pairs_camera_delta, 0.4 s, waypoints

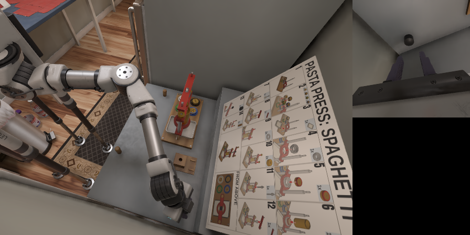R 40 333 593, 32 66 68, 47 -73 49, 39. Camera 753, 6 -54 -84

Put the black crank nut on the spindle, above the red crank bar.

position x=-3 y=+33 z=+50 rotation rx=-0.4 ry=+2.6 rz=+2.7
